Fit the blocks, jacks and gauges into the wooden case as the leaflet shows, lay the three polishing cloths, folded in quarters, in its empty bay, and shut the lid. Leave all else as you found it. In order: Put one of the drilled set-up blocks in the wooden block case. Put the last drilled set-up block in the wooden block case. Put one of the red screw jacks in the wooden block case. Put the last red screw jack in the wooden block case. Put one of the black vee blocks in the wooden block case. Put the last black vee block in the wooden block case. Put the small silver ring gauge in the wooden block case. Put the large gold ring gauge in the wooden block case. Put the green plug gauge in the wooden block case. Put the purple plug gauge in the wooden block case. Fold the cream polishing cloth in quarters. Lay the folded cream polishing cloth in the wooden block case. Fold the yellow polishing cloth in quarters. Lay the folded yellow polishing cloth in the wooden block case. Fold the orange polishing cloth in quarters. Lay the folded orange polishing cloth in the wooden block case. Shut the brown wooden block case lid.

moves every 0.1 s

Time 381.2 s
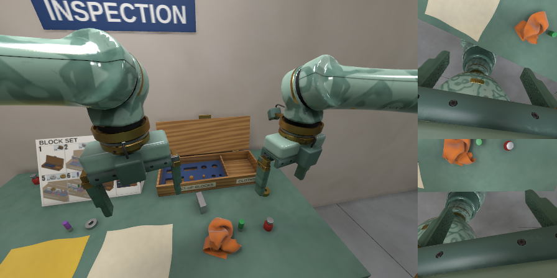C530 R542568314500600499592500539110e612517299 L470561298501600500592499539110e409502260 E477530

hold
E510503
E534509
E567518
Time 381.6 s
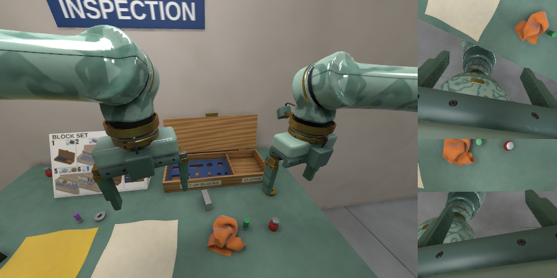C531 R548568311500600499595500532110e617517290 L476561300501600500595499532110e411501268 E482531

E600526
E622532
E628534
E619532
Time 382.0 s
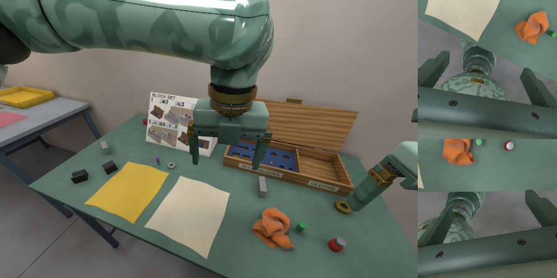C539 R582565279500600499598500482110e632514227 L513558304501600500598499482110e441499307 E511539

E593525
E557515
hold
hold
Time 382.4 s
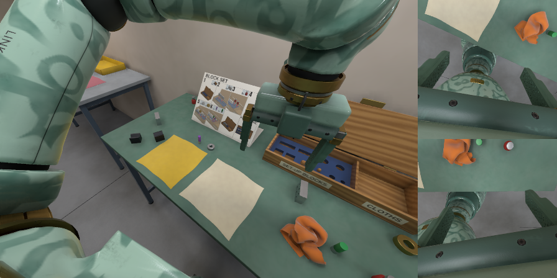C543 R592564257499600499590500457110e627513194 L532556299501600500591499457110e463497320 E525543

hold
hold
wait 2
L490506518503502498500
L481512537506504496500
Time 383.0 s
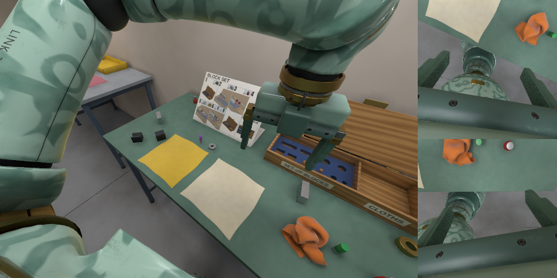C543 R592564256499600499590500457110e627513194 L531557302502600502590499456110e460498322 E526543

L476514545507505495500
R498499500 L475514546507505495500
L477514544507505495500
L478513543508505495500
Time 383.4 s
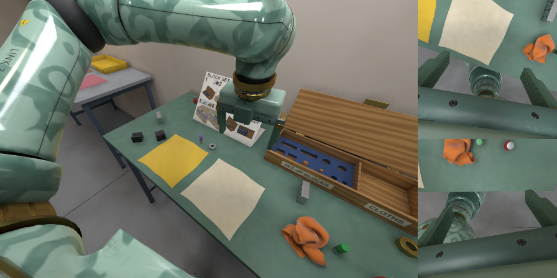C543 R592564256499600499590500457110e627513193 L521563321511599511586497449110e445507328 E526543

L477513544508504495500
L476514545507504495500
L476514544507505495500
L477513543508505495500
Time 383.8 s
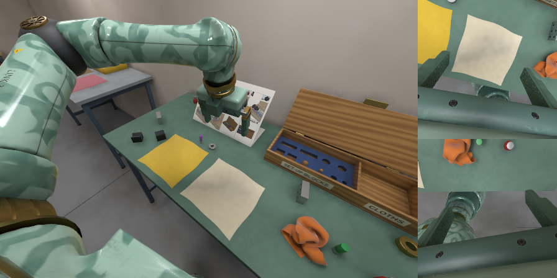C543 R592564256499600499590500457110e627513193 L511569340519596520582496443110e429519330 E526543

L478513543508504495500
L478513544508504495500
L478513544507505495500
L477513544507505495500
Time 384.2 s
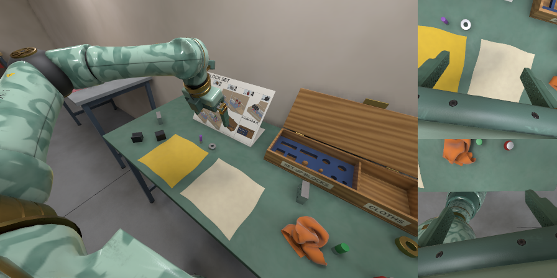C543 R592564256499600499590500457110e627513193 L502575360528591529577496437110e416530329 E526543

L477513544508504495500
L478513544508504495500
L478513544508505494500
L478513543507505494500
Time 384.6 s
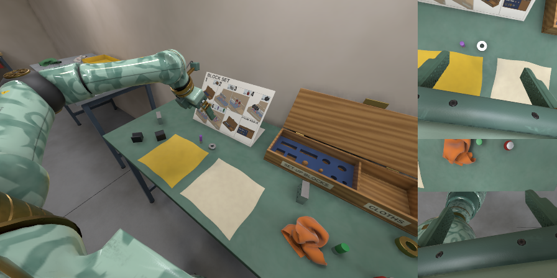C543 R592564256499600499590500457110e627513193 L492581379537585537572498431110e408538326 E526543

L478513543507505494500
L479511541507504494500
L488506525505502496500
L496501509
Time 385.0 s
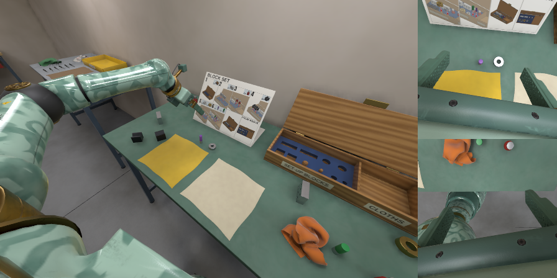C543 R592564256499600499590500457110e627513193 L484586394545579541568500427110e405543324 E526543

hold
hold
hold
hold
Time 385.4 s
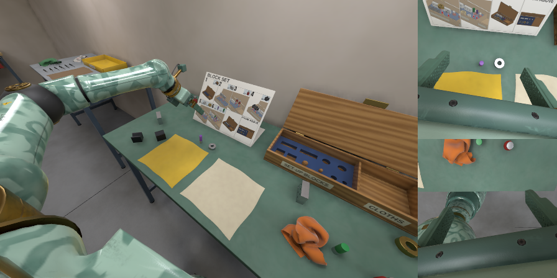C543 R592564256499600499590500457110e627513193 L484586395545579542568500427110e405543324 E526543

L480503498495498504500
L460507496491496508500
L450509496489495510500
L449509496488495510500
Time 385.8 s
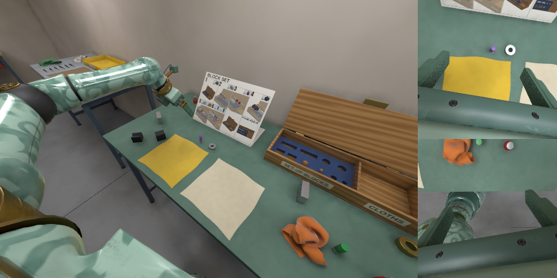C543 R592564256499600499590500457110e627513193 L470588394535587535572499431110e402542322 E526543

L451508496488495510500
L451508496488495510500
L451508496488495510500
L450507496489495510500
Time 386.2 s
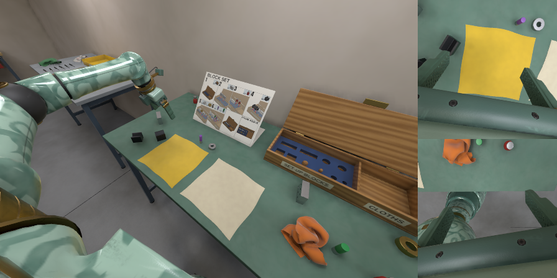C543 R592564256499600499590500457110e627513193 L449592393521595522577498436110e399541320 E526543

L450507495489495510500
L450507495488495510500e501495500
L451507496488495510500
L455506496489496510500
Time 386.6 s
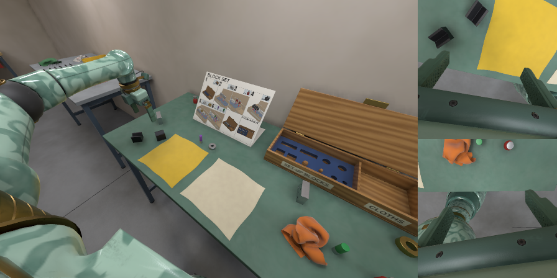C543 R592564256499600499590500457110e627513193 L427595391506600506582499442110e399540320 E526543

L472504497493498507500
L490501498498499503500
L499499499
hold
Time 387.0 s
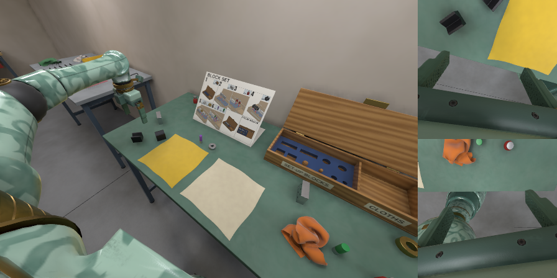C543 R592564256499600499590500457110e627513193 L420596390500600500583500444110e400540321 E526543

hold
hold
R500500500
R500503500e502506501 L500499500
R500507500e503512502 Le500504501
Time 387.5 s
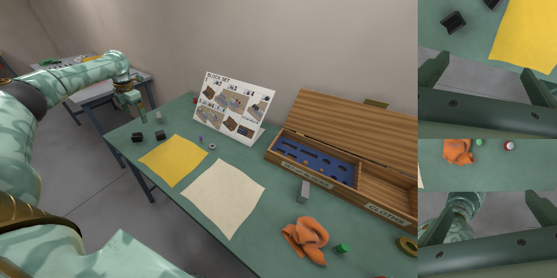C543 R592564256499600499590500457110e627513193 L420596390500600500583500444110e400540321 E526543

R500511500e503517503 L500499500e499507500
R500513500e503519503 Le498509500
R500515500e504522503 Le498511501
R500517500e504524503 L500498500e499512501
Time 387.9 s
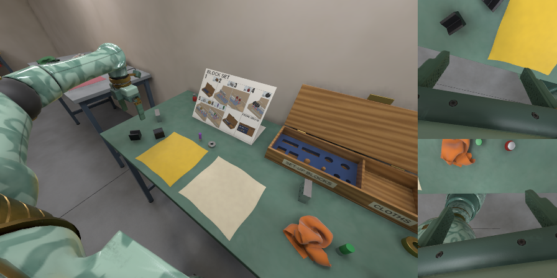C543 R591564255499600499590500457110e628516193 L419590388500600500583500444110e399538319 E526543

R501519499e504526503 L500498500e499513502
R500520500e504526503 Le499514502
R500520500e504526504 Le499515502
R500520499e504526504 Le500514502
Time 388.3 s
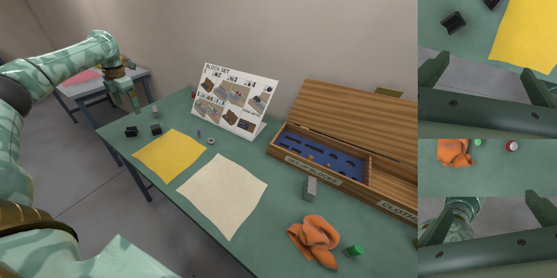C543 R590564252499600499590500457110e629519192 L418582386500600500583500444110e397535317 E526543

R500518499e504524503 Le500512502
R500517499e503523504 L500500499e500512503
R500514500e503522504 Le501512503
R500512500e503519504 L500501500e501510503
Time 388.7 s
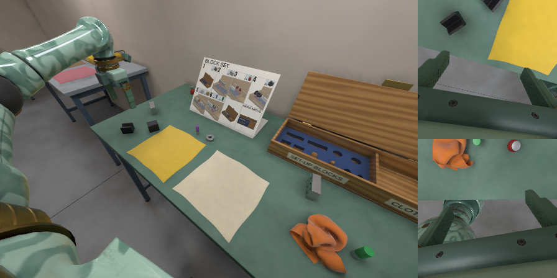C543 R589564250499600499590500457110e629521191 L417574383500600500583500444110e396533316 E526543

R499508499e502513503 Le501507502
R499505498e502510502
hold
R500500500 L500500500
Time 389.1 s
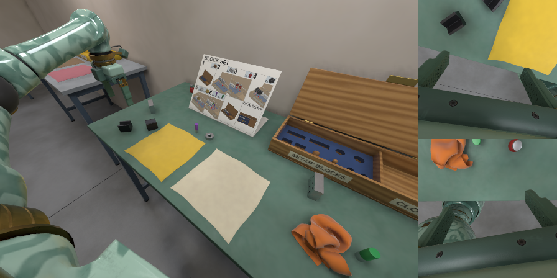C543 R588563248499600499590500457110e629523191 L416571382500600500583500444110e395532315 E526543

hold
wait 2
L500500499
L499500497 B501501498
L497500495500499500500 B502502497
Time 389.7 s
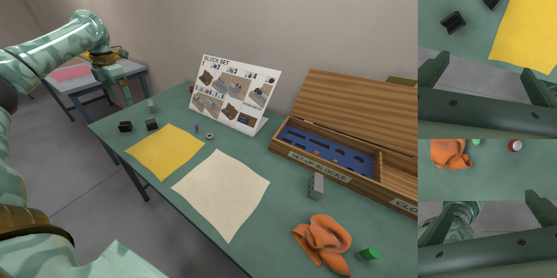C543 R588563248499600499590500457110e629523191 L416571382500600500583500444110e395532315 E526543

L496500494 B502503496
L495500492500499500500 B503504494
L494499490500498500500 B504505493
L494499489 B504506492
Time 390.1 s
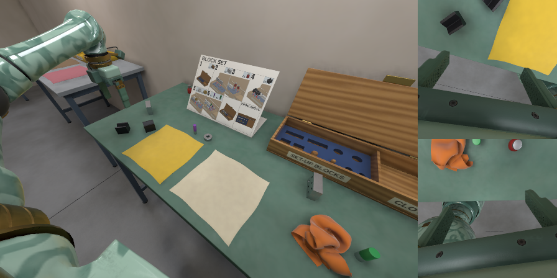C543 R588563248499600499590500457110e629523191 L414571379500600500584501446110e392533312 E526543

L493500487500498500500 B505507490
L491500485500498500500 B506508489
L491500484499497500500 B506509488
L491500482499497500500 B506510487
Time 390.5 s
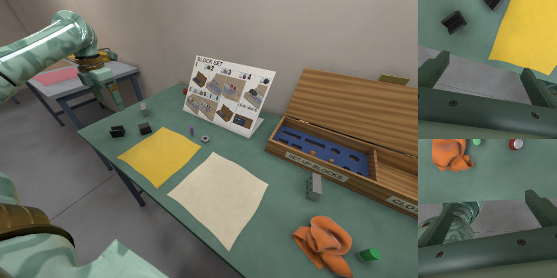C543 R588563248499600499590500457110e629523191 L411571372500600500586501449110e386534307 E526543

L490500480500497500500 B507510486
L489499479500497500500 B508511485
L489499478499497500500 B508512484
L489500477499497499500 B509512483
